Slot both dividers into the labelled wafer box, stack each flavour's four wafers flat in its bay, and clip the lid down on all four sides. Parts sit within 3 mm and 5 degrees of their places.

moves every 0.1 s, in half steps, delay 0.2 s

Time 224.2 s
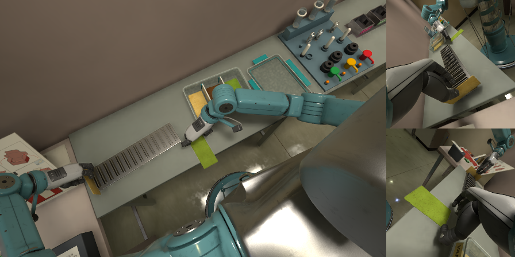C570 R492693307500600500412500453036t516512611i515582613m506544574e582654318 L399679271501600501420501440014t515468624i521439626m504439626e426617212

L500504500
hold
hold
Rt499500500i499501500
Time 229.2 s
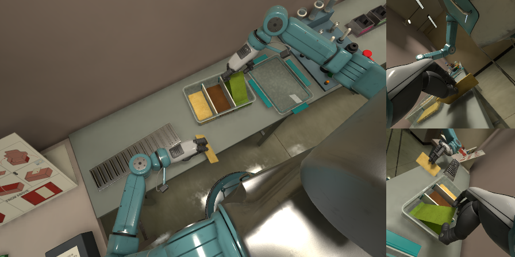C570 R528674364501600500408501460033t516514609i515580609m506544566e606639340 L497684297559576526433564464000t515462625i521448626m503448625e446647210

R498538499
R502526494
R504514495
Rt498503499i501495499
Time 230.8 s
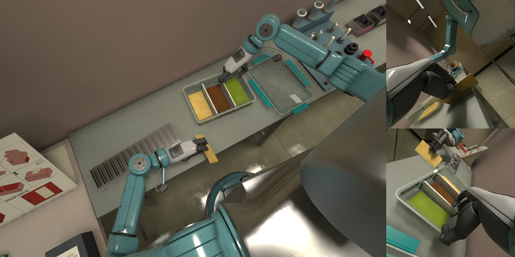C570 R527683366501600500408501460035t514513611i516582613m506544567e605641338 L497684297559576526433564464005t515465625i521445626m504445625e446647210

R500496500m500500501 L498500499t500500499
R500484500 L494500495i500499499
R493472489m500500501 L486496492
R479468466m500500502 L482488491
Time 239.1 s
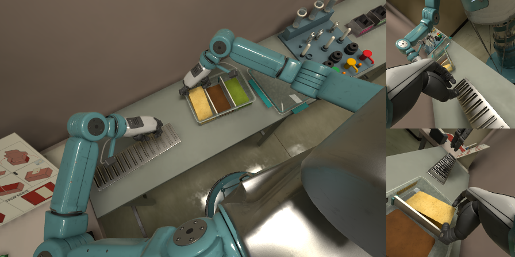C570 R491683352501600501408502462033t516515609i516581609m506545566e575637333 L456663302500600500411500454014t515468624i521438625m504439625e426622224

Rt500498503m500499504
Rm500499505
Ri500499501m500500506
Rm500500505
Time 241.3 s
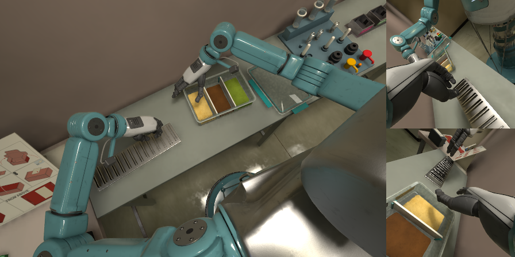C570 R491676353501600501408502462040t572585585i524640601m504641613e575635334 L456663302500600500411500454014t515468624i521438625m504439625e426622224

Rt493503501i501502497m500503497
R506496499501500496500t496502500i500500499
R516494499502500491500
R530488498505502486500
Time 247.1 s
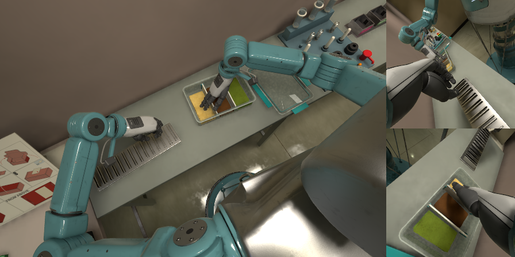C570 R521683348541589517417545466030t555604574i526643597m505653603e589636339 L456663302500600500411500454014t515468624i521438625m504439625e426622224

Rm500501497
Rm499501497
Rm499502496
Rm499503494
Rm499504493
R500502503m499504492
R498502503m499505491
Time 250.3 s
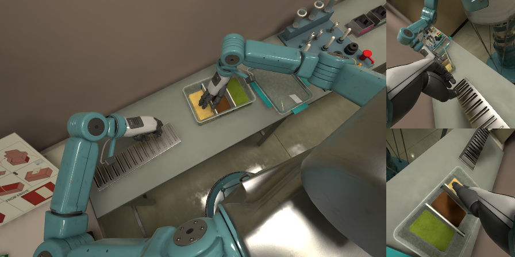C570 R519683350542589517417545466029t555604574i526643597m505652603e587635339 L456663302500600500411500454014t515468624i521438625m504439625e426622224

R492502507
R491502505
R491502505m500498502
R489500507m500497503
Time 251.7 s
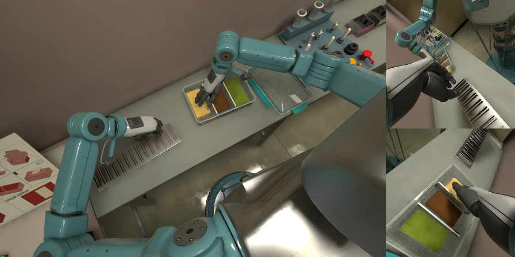C570 R516683352542589517417545466029t555604574i526643597m504653602e584634339 L456663302500600500411500454014t515468624i521438625m504439625e426622224

R509502492m500499501
R510502490m501500500
R510502490m502500500
R507502491
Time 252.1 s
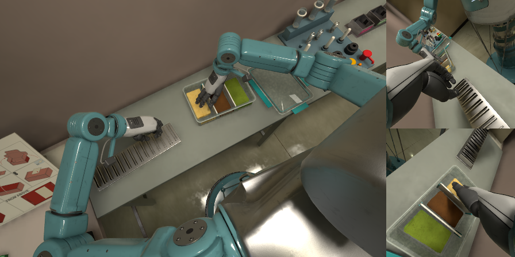C570 R517683351542589517417545467030t555604574i526643597m502653602e586635339 L456663302500600500411500454014t515468624i521438625m504439625e426622224

R506502489m502500501
R506502489m502499501
R506502492m502499502
Rm502498502
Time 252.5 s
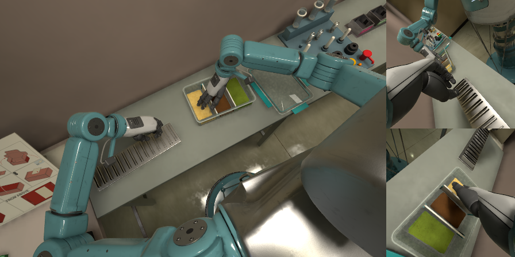C570 R519683349542589517417545467031t555604574i526643597m503655601e587636339 L456663302500600500411500454014t515468624i521438625m504439625e426622224

Rm502499501
Rm501496505
Rm501499501
R502502501
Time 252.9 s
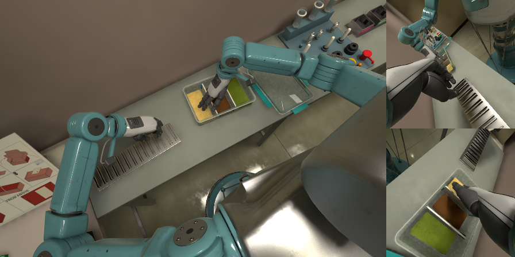C570 R519683348541589517417545467030t555604574i526643597m505653603e588636339 L456663302500600500411500454014t515468624i521438625m504439625e426622224

R499500504m501500499
R497500508m501500499
R497502510m501500498
R496502512m500501498
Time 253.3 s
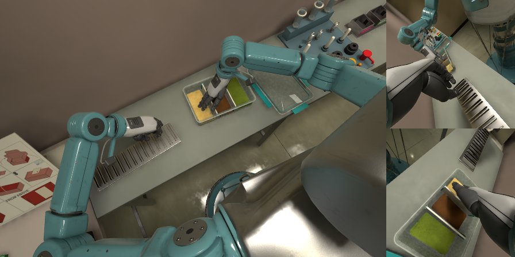C570 R519683348541589517417545466029t555604574i526643597m506652603e587636339 L456663302500600500411500454014t515468624i521438625m504439625e426622224

R494502511m498501497
R493502509m498501497
R493502509m497501496
R494502511m498501496
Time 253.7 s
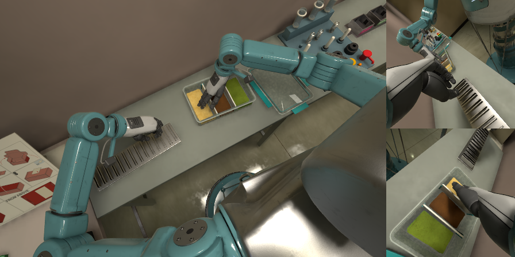C570 R518683350541589517417545466029t555604574i526643597m506652604e585635339 L456663302500600500411500454014t515468624i521438625m504439625e426622224

R493502512m498500496
R494500511m498501496
Rm499500499
Rm500500501
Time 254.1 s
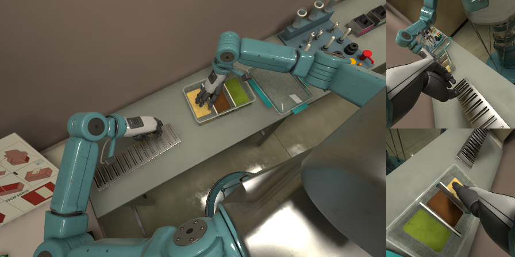C570 R517683352542589517418545466030t555604574i526643597m504653599e584634339 L456663302500600500411500454014t515468624i521438625m504439625e426622224

Rm501503500
Rm501502500
Rm500499503
R498502499m500498503
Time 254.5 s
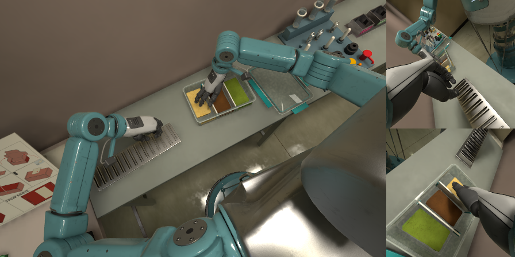C570 R516683353542589517418546467031t555604574i526643597m504656598e583634339 L456663302500600500411500454014t515468624i521438625m504439625e426622224

R500502497m500498503
Rm500498503
R501502498500500500500m500498502
Rm501499501
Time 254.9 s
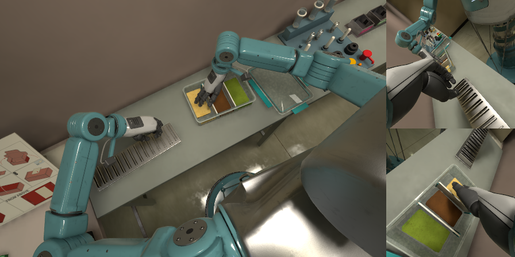C570 R516683352542589517417545467031t555604574i526643597m504655601e584634339 L456663302500600500411500454014t515468624i521438625m504439625e426622224

Rm501498502
Rm501499501
Rm501500499
hold
R506504499
R507504498m502501498
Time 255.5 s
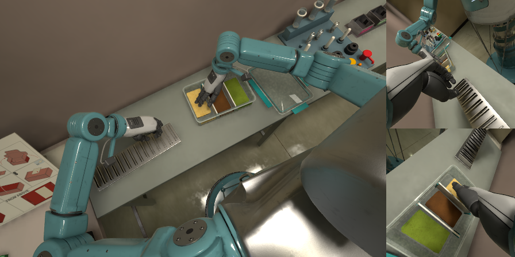C570 R516683352541590517417544467029t555604574i526643597m504652604e584634339 L456663302500600500411500454014t515468624i521438625m504439625e426622224

R506502495m501501497
Rm502501497
Rm501501496
Rm500502495
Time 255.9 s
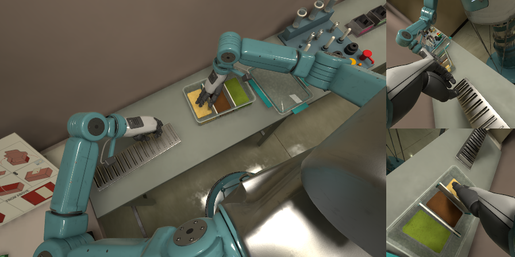C570 R517683351541590517417544467029t555604574i526643597m505652604e585634339 L456663302500600500411500454014t515468624i521438625m504439625e426622224

Rm500502495
Rm500502495
Rm500504493
R503502500m500501499
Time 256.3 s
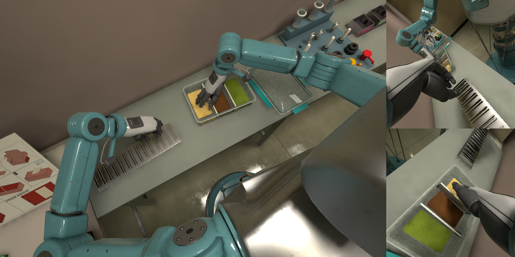C570 R517683351542589517417545467030t555604574i526643597m505654599e585634339 L456663302500600500411500454014t515468624i521438625m504439625e426622224

Rm500502500
R502500497m499497507
R501500496
R502500497m500496506
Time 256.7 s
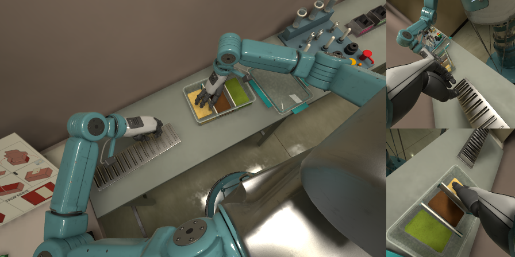C570 R517683351542589517417545467032t555604574i526643597m505657596e585635339 L456663302500600500411500454014t515468624i521438625m504439625e426622224

R502502497
hold
R501502498m501498502
hold
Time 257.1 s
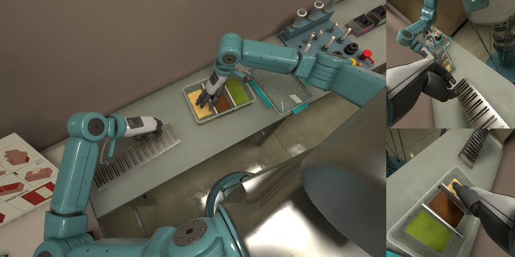C570 R518683350541589517417545467031t555604574i526643597m504655600e586635339 L456663302500600500411500454014t515468624i521438625m504439625e426622224

Rm501498502
Rm501497503
R501502498
R502502497m501497504
R502502497
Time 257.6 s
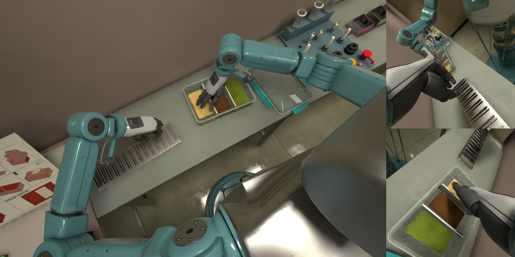C570 R518683350541589517417545467030t555604574i526643597m504654601e586635339 L456663302500600500411500454014t515468624i521438625m504439625e426622224

R501502496
R501502496m501498502
R501502496501500496500
hold
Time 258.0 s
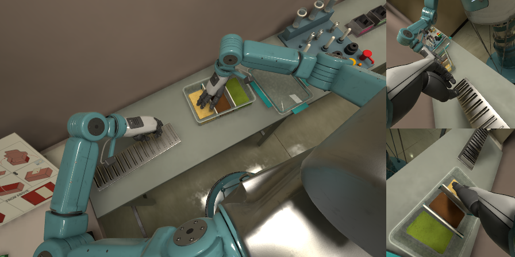C570 R518683350541590517417544467030t555604574i526643597m504653603e586635339 L456663302500600500411500454014t515468624i521438625m504439625e426622224

hold
hold
R500502497
R498502496
R498502493m503499501
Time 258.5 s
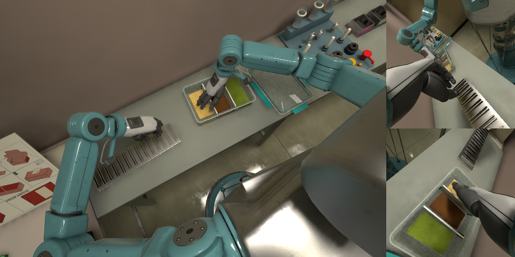C570 R518683349542589517417545467030t555604574i526643597m503653602e586635339 L456663302500600500411500454014t515468624i521438625m504439625e426622224

hold
hold
hold
R500498500
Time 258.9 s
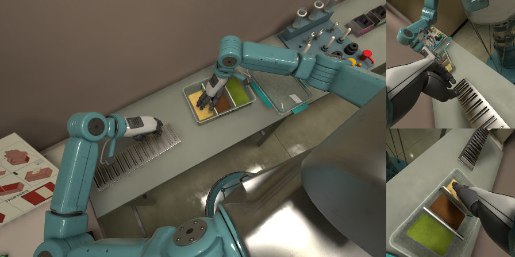C570 R518683348542589517417545467030t555604574i526643597m506653602e586635339 L456663302500600500411500454014t515468624i521438625m504439625e426622224

R500494500m500499501
R500488500
R500478500
R499458502m499501500
R500442500m499501499
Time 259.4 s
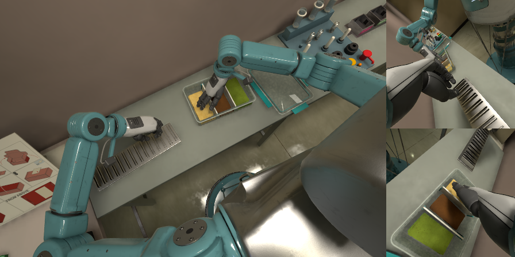C570 R518681348543589517418546467029t555604574i526643597m506652603e585634339 L456663302500600500411500454014t515468624i521438625m504439625e426622224

R498446499e500466520
R500462500m499501498e503464522
R499480502m500502497e502478514
Re500494503
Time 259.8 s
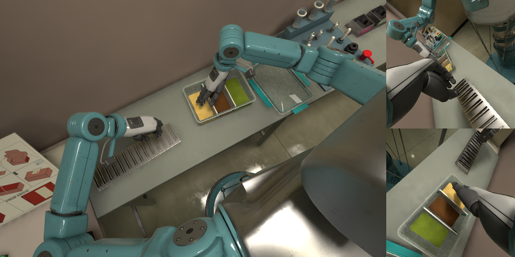C570 R518671348543589518418546467029t555604574i526643597m505651605e585628343 L456663302500600500411500454014t515468624i521438625m504439625e426622224

R500500500
hold
Rm500501498
Rt511493504i499496505m500497502
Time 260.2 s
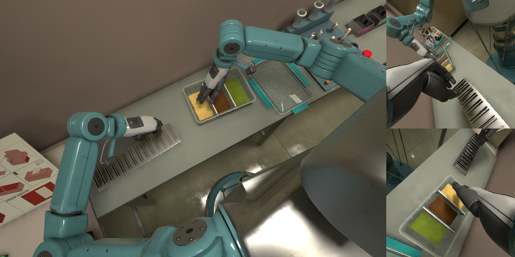C570 R517669348543589517418546467029t555604574i526643597m505651605e585627343 L456663302500600500411500454014t515468624i521438625m504439625e426622224

Rt523468520i498485515m500491507
Rt515438539i496476521m499477514
Rt481415545i496469521m499466513
Rt442413532m500467509
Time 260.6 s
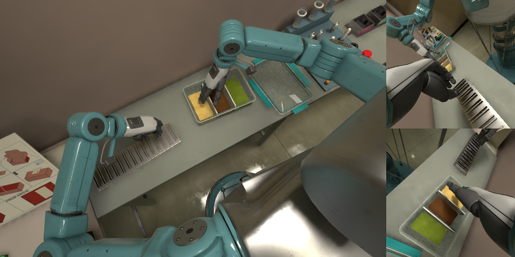C570 R517669348543589517418546467043t576577592i524630610m504639616e585627343 L456663302500600500411500454014t515468624i521438625m504439625e426622224

Rt446440513i498485507
Rt464471500
Rt487488497m500498500
Rt494495498
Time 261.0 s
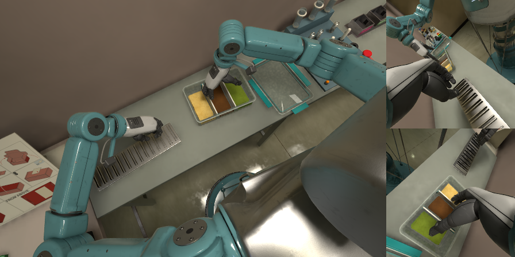C570 R518669348543589517418546467096t521493625i521607624m504607625e585627343 L456663302500600500411500454014t515468624i521438625m504439625e426622224

R503500500500502500500t497504500i500492501m500496500 L503500502500498500500t500505500i500496500m501495500
R507500501502508501500t498512501i500486501m500491500 L511502511500496500500t500508500i500493500m501492500
R518502503506516502500t500515501i500485501m500488500 L523504526500492500500m500493500
R532502505511528506500t500513500i500488500m500488500 L540508546500486500500
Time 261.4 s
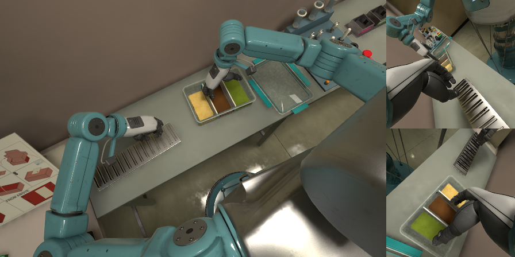C570 R518669348543589517417546469091t515495624i521598625m504602625e586628343 L457663303500600500412500452022t515471624i521435625m504435625e426623225

R542504505514538505500t500511500i500488500m500488500 L555510563500482500500
R549504505515546507500t500512500i500488500m500488500 L568510573500478500500
R554504506515550507500t500514500i500488500m500488500 L571512578500476500500
R556504506518550506500t500512500i500488500m500488500 L573512579500476500500
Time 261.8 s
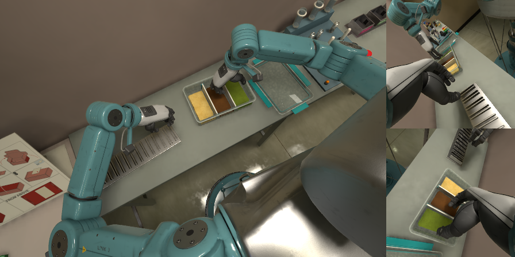C570 R526670349543589514410544496059t515510624i521582625m504587625e596631344 L468665315500600499419499442029t515475624i521431625m504431625e430631236

R556504506518550506500t500510500i500495500m500488500 L574512580501476498500
R554504506516550505500t500502500i500495500m500490500 L574512580503476500500
R554504506516550505500t500502500m500495500 L571512581502476501500
R554504506518550506500t500502499i500497499m500499499 L571512581502476501500
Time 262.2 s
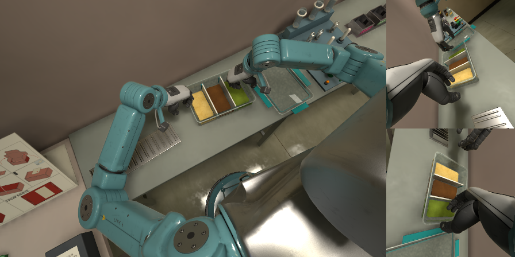C570 R538671350543590509414538535035t515522625i521572625m504572625e608635342 L483668332500600499430500428029t515475624i521431625m504431625e439638254

R556504506518550506500t500499500i500499500m500499500 L573512579501476498500
R556504506517550508500t500502500i500498500 L573514579501476498500
R555504507517550508500t501508498i500494499m500497499 L571514581502476501500
R555506507516552505500t500501500i501500500m500499500 L571514581502476501500
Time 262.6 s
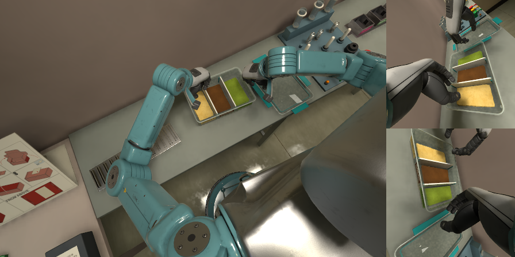C570 R550672351541591505432527568032t515523624i521569625m505570625e617638339 L499670350501600499444500417029t515475624i521431625m504431625e452641270

R555506505516552505500t500499500i500502500e528508486 L571512578503476500500
R555504505516550505500e531490499 L565512573503476500500
R554502506518548506500e533452526 L557512564500480500500
R554504506518550506500e527418546 L540508546500486500500
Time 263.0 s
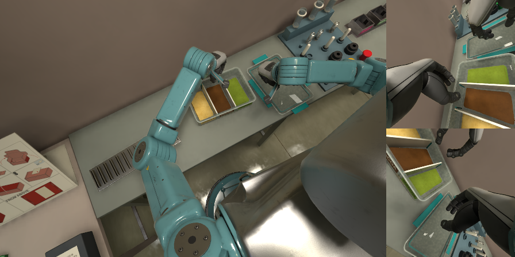C570 R562673353537593501462514591029t515525624i521569625m505569625e624639337 L514673366500600500459500409029t515475624i521431625m504431625e469641284

R554504506516550505500e518406549 L523506526502492501500
R552502505515548507500e509414537 L507504511
R545502504514542505500e504432528
R533504503509530505500e499456517
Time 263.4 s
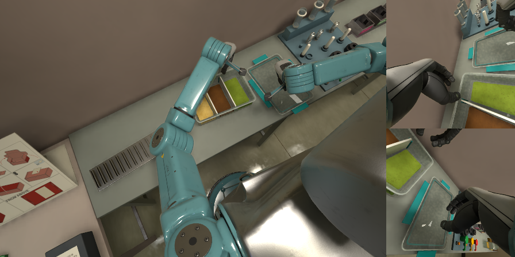C570 R573673354533594501496501600030t515524624i521569625m505569625e629622346 L520674373500600500466500406029t515475624i521431625m504431625e476638289

R519502502506518502500e498476509
R507500501502508501500 L500500500
hold
hold
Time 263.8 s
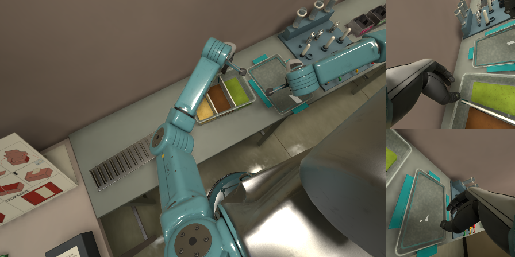C570 R578674354531595501511496599030t515524624i521569625m505569625e629615348 L520674373500600500466500406029t515475624i521431625m504431625e476638289

hold
B499498499
R500500500 B494489496
B487475492
B481464488
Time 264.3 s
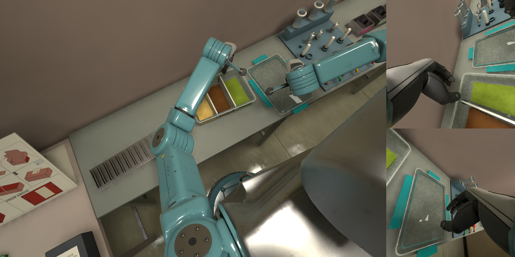C570 R579674354532595500512496599030t515524624i521569625m505569625e632615347 L521674373500600500465500406029t515475624i521431625m504431625e479638289

B479460486
B481464488
B487475492
hold
